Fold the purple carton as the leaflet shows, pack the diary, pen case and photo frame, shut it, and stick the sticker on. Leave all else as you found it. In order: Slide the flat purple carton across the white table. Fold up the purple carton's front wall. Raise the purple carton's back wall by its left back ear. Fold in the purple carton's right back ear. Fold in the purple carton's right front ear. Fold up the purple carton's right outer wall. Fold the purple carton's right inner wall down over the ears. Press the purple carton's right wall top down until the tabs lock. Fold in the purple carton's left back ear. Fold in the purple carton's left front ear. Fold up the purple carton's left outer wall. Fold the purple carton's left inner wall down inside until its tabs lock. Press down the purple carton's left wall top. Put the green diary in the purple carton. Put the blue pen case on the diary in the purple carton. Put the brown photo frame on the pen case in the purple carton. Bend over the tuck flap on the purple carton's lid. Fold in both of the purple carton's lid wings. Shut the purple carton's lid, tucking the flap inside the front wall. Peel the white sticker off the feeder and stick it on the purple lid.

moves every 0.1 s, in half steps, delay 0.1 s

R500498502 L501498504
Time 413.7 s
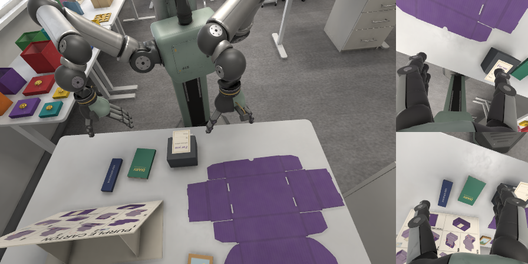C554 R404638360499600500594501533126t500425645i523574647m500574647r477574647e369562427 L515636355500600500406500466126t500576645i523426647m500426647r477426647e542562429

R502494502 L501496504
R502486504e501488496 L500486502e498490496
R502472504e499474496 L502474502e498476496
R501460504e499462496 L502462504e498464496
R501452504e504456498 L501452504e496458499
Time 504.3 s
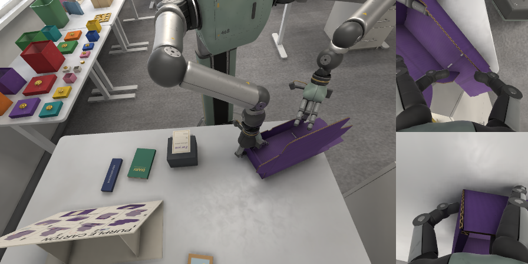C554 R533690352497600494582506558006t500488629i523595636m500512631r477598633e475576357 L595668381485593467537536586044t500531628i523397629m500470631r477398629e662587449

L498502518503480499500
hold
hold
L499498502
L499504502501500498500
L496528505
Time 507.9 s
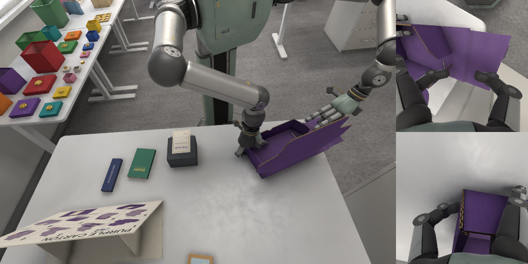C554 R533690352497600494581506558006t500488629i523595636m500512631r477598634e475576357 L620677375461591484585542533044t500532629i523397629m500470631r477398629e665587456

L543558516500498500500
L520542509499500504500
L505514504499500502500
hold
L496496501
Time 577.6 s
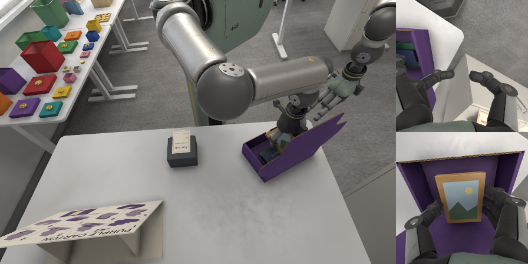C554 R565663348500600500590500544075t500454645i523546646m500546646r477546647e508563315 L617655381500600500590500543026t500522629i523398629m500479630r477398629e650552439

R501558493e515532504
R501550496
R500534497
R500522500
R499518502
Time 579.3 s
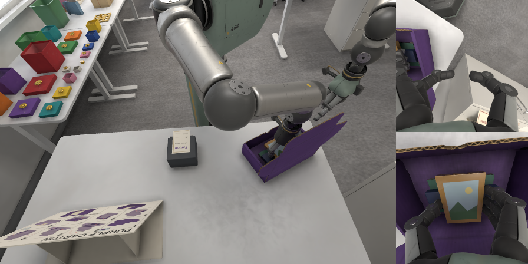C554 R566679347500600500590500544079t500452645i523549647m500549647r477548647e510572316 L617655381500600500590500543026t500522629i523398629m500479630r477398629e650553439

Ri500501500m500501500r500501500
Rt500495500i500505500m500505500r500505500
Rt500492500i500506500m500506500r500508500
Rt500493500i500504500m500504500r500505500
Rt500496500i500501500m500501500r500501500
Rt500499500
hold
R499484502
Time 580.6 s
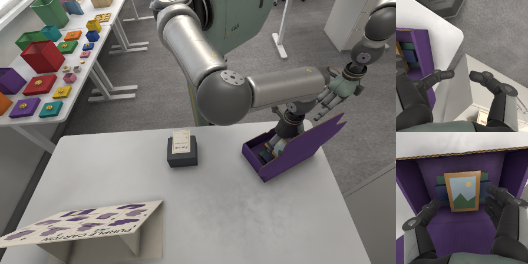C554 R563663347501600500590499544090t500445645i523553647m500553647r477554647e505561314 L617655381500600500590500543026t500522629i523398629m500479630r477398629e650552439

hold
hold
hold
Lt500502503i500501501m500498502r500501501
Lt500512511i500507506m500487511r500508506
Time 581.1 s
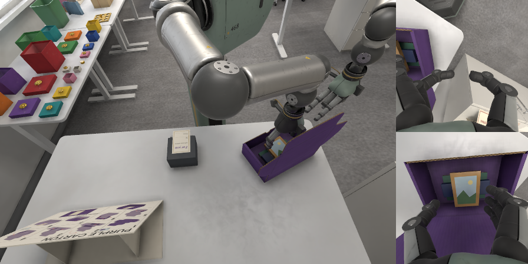C554 R563661347500600500590500544090t500445645i523553647m500553647r477554647e506560315 L617655381500600500590500543026t500522629i523398629m500479630r477398629e650553439

Lt500532518i500517513m500468517r500515511
Lt500545514i500524515m500459514r500523514
Lt500541506i500522512m500465506r500521511
hold
Lt500513497m500488498
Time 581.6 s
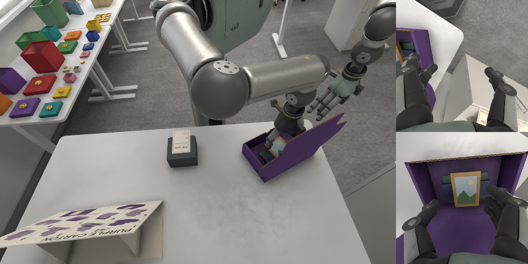C554 R562661348500600500590500544090t500445645i523553647m500553647r477554647e506560315 L617655381500600500590500543116t500568647i523423645m500434648r477422645e650553439

hold
Lt500502499
R487496497506506499500t500503500i500497500m500497500r500498500 L500496500505494504500t500498499i500504500m500503499r500505500
R467488486516518500500t500507500i500493500m500494500r500494500 L501494498510482510500t500494500i500507500m500508500r500508501
R452484479522526502500t500510500i500490500m500491500r500491500 L500492497513474516500t500491500i500509500m500510500r500510500
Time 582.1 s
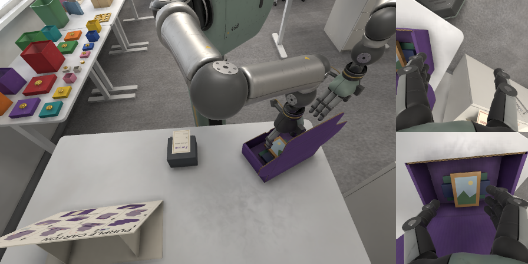C554 R561660347500600503591499541088t500446645i523552647m500552647r477553647e500560313 L617655381498600502589501547126t500573645i523429647m500429647r477429646e650553438

R448484476524530502500t500510500i500489500m500489500r500489500 L500490497516470518500t500489500i500510500m500510500r500510500
R446484477524530502500i500489500m500488500r500489500 L501490498516470518500t500490500i500510500m500510500r500511500
R448484478524528502500t500505500i500489500m500488500r500489500 L503492500516470518500t500492500i500511500m500511500r500511500e494496488
R450482480524528502500t500505500i500488500m500488500r500488500 L503490500516470518500t500494500i500511500m500511500r500511500e493488487
R450482480524530502500t500507500i500488500m500489500r500488500 L504490498516470518500t500494500i500511500m500511500r500511500e494496488
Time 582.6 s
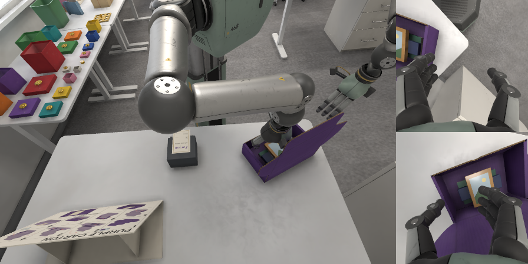C554 R548657342502597523598494517064t500456645i523538647m500537647r477539647e480562310 L618653380481597513574506568099t500561645i523443647m500444647r477444647e650554437

R448484478524528502500t500509500i500488500m500488500r500488500 L504492501516472518500t500493500i500511500m500511500r500511500e498510490
R448484478526528503500t500511500i500495500m500494500r500493500 L504492501516472518500t500492500i500511500m500511500r500511500e498512490
R448484478525530505500t500512500i500495500m500494500r500494500 L503492500516470518500t500491500i500512500m500512500r500512500e496502489
R450486480523530503500t500512500i500496500r500495500 L503492500516470518500t500491500i500512500m500512500r500512500e496502489
R450484480524528502500t500503499i500496499m500496499r500496499 L506490499516472518500t500490499i500512500m500512500r500512500
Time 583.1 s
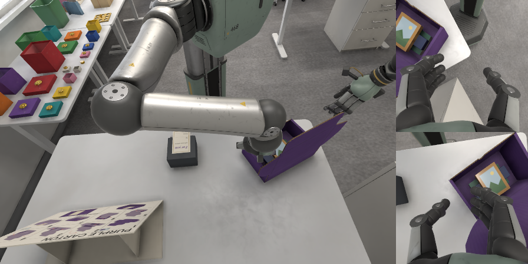C554 R533652336511589545599496485036t500470645i523524647m500523647r477524647e454564314 L618650379458589519548504587070t500550646i523461647m500462647r477462647e648554435

R450482480524528502500t500511497i500492498m500492498r500492498 L504490501513472519500t500490500i500512500m500512500r500512500
R455476476523528498500t500503500i500499500m500499500r500499500 L507482501510470519500t500490500i500512500m500511500r500512500
R460466473522528492500t500503500i500499500m500499500r500499500 L511468499506470521500t500490500i500506500m500506500r500505500e506498515
R464458471519528490500t500510497i500496499m500497499r500496499 L514460496504470524500t500489500i500505500m500504500r500505500e508494519
R464456471520530488500t500500501i500502501m500502501r500502501 L514456496501470524500t500488500i500503500
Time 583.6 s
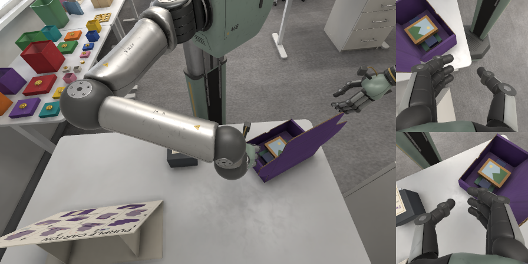C554 R522646330526578557592499460024t500477644i523519646m500519646r477519646e439566320 L620646378440579515525501597044t500538645i523476647m500477647r477477647e650556437

R466458472520530488500m500503501r500503501 L513458497501470524500t500488500m500502500
R466456472520528488500 L514458496501470524500t500496499i500503499m500503499r500503499
R467456471520528488500i500502500 L514458496503470525500t500489496i500507498m500507498r500506498
R466458469520530488500t500499500 L514458496503470525500t500497500i500500499m500500499r500499500
R487458471519530487500 L505458484499470523500t500495499i500501500m500501500r500501500
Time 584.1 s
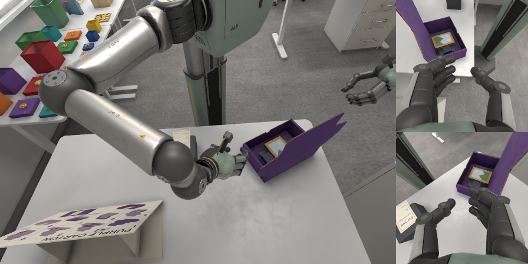C554 R512633321553561559575499434026t500478645i523521647m500521647r477521647e422566332 L624633376421561494494501600024t500524644i523482646m500482646r477482646e655561450

R526458477517528483500 L490458461495472522500t500491498i500503499m500503499r500503499
R555458480515528481500 L483458445494472523500t500500501i500498501m500498501r500498501
R563456479515530481500 L484458438494470523500r500497501
R565458481512528482500 L482460436492470522500
R564462485512528482500 L477462440491472521500
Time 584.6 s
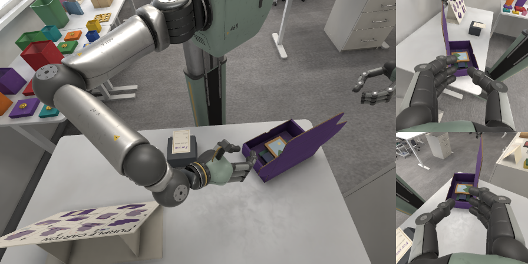C554 R521623314573545551557500418026t500477645i523521647m500521647r477521647e417567336 L621622364415545473470500595021t500520644i523481646m500481646r477481646e656570457

R565476499510522485500 L465478448493478515500
R568502521 L446504459497488507500
R555514527 L449516471
R527510517501502498500 L473510489
L494500501
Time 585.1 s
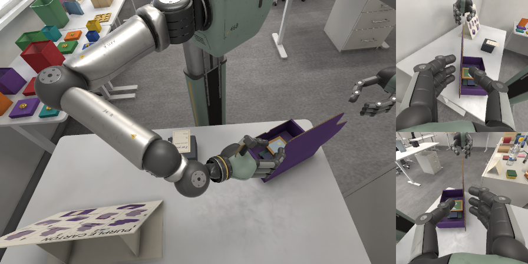C554 R537619314584535542545500411026t500477645i523521647m500521647r477521647e419568334 L611619351416534459456500590025t500522645i523479647m500480647r477479647e655583458

hold
hold
hold
hold
R503500503
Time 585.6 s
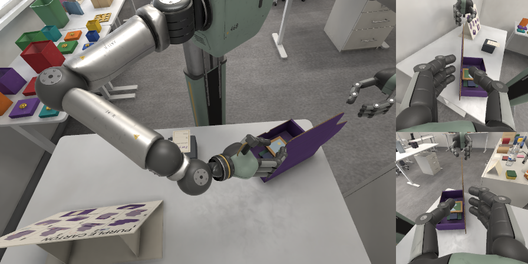C554 R538620314584534542544500410026t500477645i523521647m500521647r477521647e419568334 L610619350416534458455500590025t500522645i523479647m500480647r477479647e654584458

hold
hold
hold
R527508514 L472508490
R552518524e532500470 L448520478
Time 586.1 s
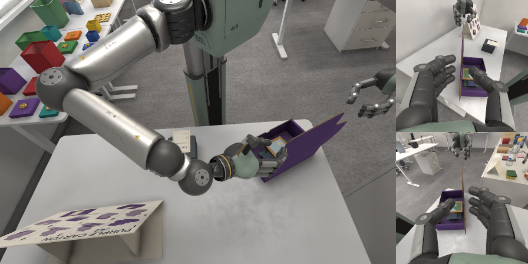C554 R540621315584534542544500410026t500477645i523521647m500521647r477521647e420568333 L608620349416534458455500590025t500522645i523479647m500480647r477479647e654585457

R554520526 L446522477
R543514520 L458516482
R536514522 L461512484
R532510521 L466508488
R519506515 L478506495
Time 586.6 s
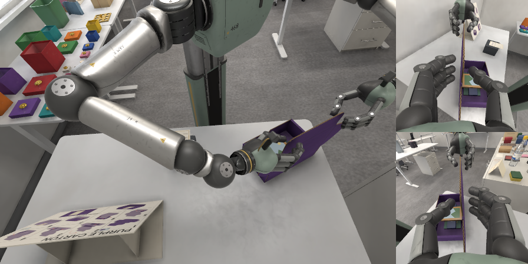C554 R552625320584534542545500411026t500477645i523521647m500521647r477521647e427569328 L597625344416534458456500590025t500522645i523479647m500480647r477479647e652589453

L493502499
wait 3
R500498503
hold
R500496503
hold
hold
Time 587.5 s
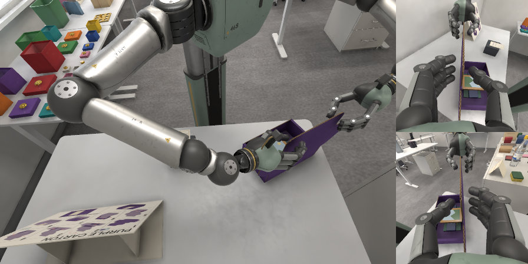C554 R553626321584534542544500410026t500477645i523521647m500521647r477521647e428570327 L595626343416534458455500590025t500522645i523479647m500480647r477479647e651590452

hold
Rt500503500i500497500m500496500r500496500 Lt500496500i500503500m500503500r500504500
Rt500505500i500495500m500494500r500494500 Lt500495500i500505500m500505500r500505500
Lt500495500i500505500m500505500r500505500
Rt500505500i500495500m500494500r500494500 Lt500495500i500505500m500505500r500505500
Rt500505500i500495500m500494500r500494500 Lt500495500i500505500m500505500r500505500
Rt500505500i500495500m500494500r500494500 Lt500495500i500505500m500505500r500505500
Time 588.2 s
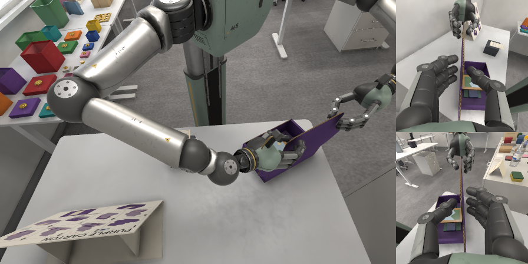C554 R553626321584534542544500410014t500483645i523516647m500514647r477514647e428570327 L595625343416534458455500590014t500517645i523485647m500485647r477485647e651590452

Rt500505500i500495500m500494500r500494500 Lt500495500i500505500m500505500r500506500
Rt500505500i500495500m500494500r500494500 Lt500495500i500505500m500505500r500506500
Rt500505500i500495500m500494500r500494500 Lt500495500i500505500m500505500r500506500
Rt500505500i500495500r500496499 Lt500495500i500505500m500505500r500505500
R497500510488500493500t500501500i500495500m500499499r500499499 L498500509487500494500t500497498i500501499m500501499r500501499
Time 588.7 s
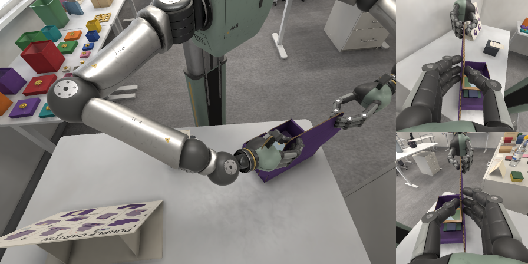C554 R553626321584534542544500410001t500489645i523509647m500507647r477507648e428570327 L595625343416534458455500590002t500511645i523491647m500492647r477492647e651590452

R492502519467500483500t500504498i500498499m500496498r500496498 L492502519467500483500t500493496i500503498m500503498r500503498
R489502527452500476500t500509496i500496498m500493497r500494498 L489502527452500476500t500488494i500505497m500505497r500505497
R487502528447502473500t500513494i500494497m500492497r500492497 L487504528446500474500t500488494i500507497e506510559
R487506526446502471500i500493497r500494498 L490506525446500474500i500508497
R490510522446500471500t500513494i500491496m500492497 L491510524445500473500t500488495i500510496m500505498
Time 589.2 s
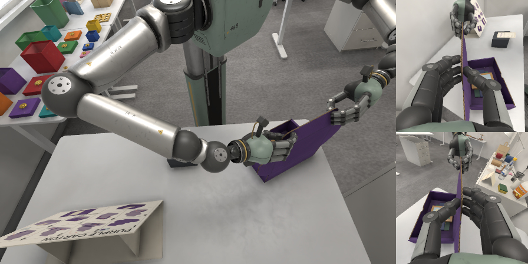C554 R551626325589532531542466416000t500490645i523509647m500506647r477503646e422570332 L593626347421532448458534584000t500509644i523491647m500493646r477495646e653593463

R489512520446500474500 L492514522445500473500r500502500
R490514518446502474500r500497499 L492516522445500473500r500501500
R492516516446502471500 L492518519445498473500
R493518512446502471500 L495520516446498471500
R495520509446502471500 L496522515446500471500
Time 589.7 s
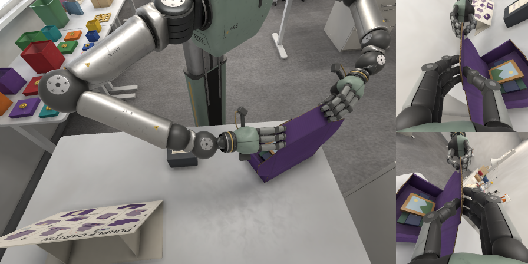C554 R549630331597519517525418449000t500490645i523509647m500506647r477503646e418572335 L591629352428519433474582551000t500508644i523490647m500492646r477495646e651598478

R497520507447502473500 L496524512447500473500e491518514
R496520505447502473500e527520476 L498524509446500474500t500490495i500512495m500507497r500503498
R499520502445502473500e534526474 L499526507445500473500
R500520500445502473500r500495497e537536476 L501526506446500471500
R500522500446500471500 L502526504446500471500
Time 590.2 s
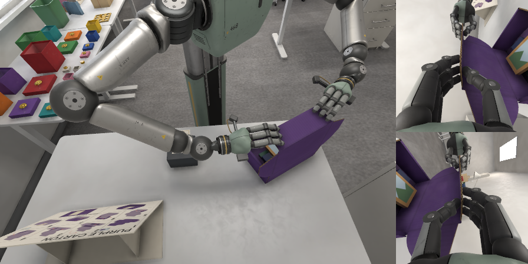C554 R548635332599502511502400497000t500490645i523508647m500506647r477504647e425579330 L590634354431501428498600503000t500508644i523490647m500492646r477494646e648604479

R501518498447502473500 L503526500445500473500
R503518497446502471500 L504526498445500473500
R502516494447502473500 L505524497447500473500
R503516493446502471500 L505524497446500471500
R502510494458502479500 L504520498458498479500
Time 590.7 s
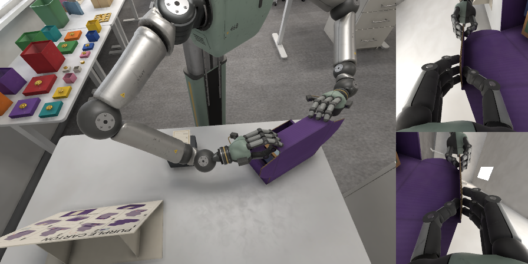C554 R549640331597483515478413545000t500489645i523508646m500505647r477503646e437591326 L590639353429482432522587455000t500508644i523490647m500492646r477494646e644612473

R500504500480502489500 L503514500480498489500
hold
R497496503500500500500
hold
R500496500
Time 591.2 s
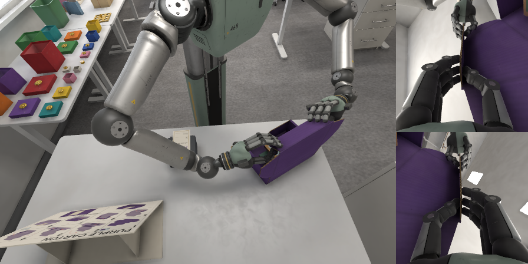C554 R549642331596479518472422556000t500489645i523507646m500505647r477503646e438593325 L590640352428478434528578443000t500508644i523490647m500492646r477494646e643613471

Rt500507497i500497499m500497499r500498500 Lt500495498i500507498m500504499r500502500
Rt500499500i500499500m500499500r500499500 Lt500501500i500501500m500501500r500501500
Ri500501500m500501500r500501500 Li500499500m500499500r500499500
hold
Rt500500499i500501500m500502500r500502500 Lt500501500i500500499m500500499r500499499
Ri500501500r500502500 Lt500502500i500501499m500500499r500499499
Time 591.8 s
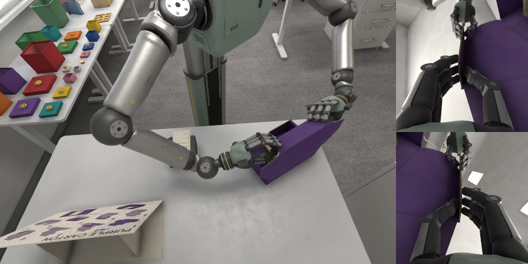C554 R549641331596479518472422556002t500487646i523509647m500506647r477504646e438593325 L591640352428478434528578444002t500509644i523486649m500489647r477492646e643613471

Rt500496500i500505500m500505500r500506500 Lt500506500i500498498m500497499r500495499
Rt500491499i500510499m500511499r500512500 Lt500509500i500495498m500493499r500490500
Rt500489500i500512500m500513500r500514501 L500502503t500511501i500494498m500490499r500489501
Rt500493500i500508500m500510500 Li500496498m500491499r500493501
Rt500498500i500503500m500505500 Li500499498m500496500
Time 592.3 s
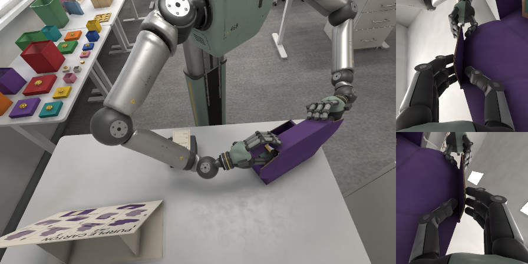C554 R549641331596479518472422556017t500480645i523517646m500515647r477514646e438593325 L591641352428478434528578444017t500516645i523478647m500482646r477483646e643613471

Li500502498m500501500
R486502499 L511502512i500504498
R461508494 L530508530i500506498
R445510491503500503500 L541510541502500501500i500507498
R443506495511500506500 L543508545509500505500i500508498
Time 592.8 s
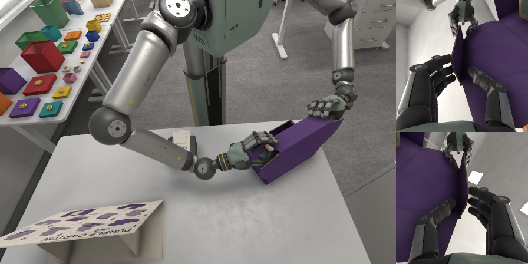C554 R543643330596479518473422556025t500478645i523520646m500520647r477519647e435592327 L595642356428479434528578444025t500521645i523476646m500479646r477481646e644612475

R447498495522500510500 L538500542524502512500i500504501m500502500
R453494498537500517500e459460516 L532492537538502520500i500501502e514466540
R457490499546498522500e455452520 L528488536545500524500i500499502
R457488499549498525500e450446526 L528488536548500524500
R456488500549498525500 L529486534548500524500
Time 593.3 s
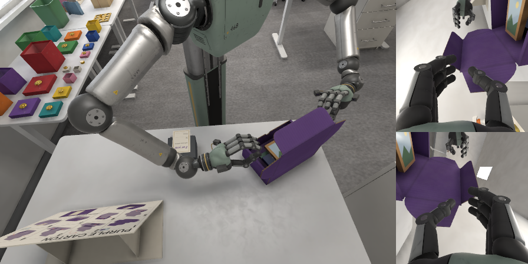C554 R530642328599489513486405529025t500478645i523520646m500520647r477520647e422581333 L604642366430489429514595471024t500521645i523480647m500480647r477481646e647603488

R457486499548498526500 L529486534549500525500
R464490497547498525500 L525488526549500525500
R476494491549498525500 L521494515549500525500
R490500484549498525500 L518498500548502524500
R502502478547498525500 L519502487548502524500
